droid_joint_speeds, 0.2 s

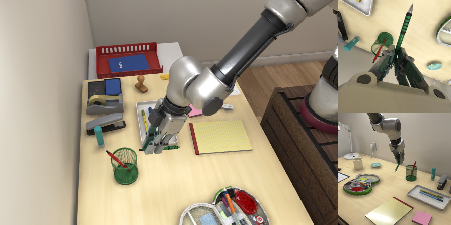R joints -14 31 107 -2 20 2, 892 1 179, 38 8 -92, -23 97 -1, 11. Camera 954 491 833, -15 -68 -72, -98 18 3

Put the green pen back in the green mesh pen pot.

[0.12, -0.05, 0.25, 0.19, -1.16, -0.28, 1.00]
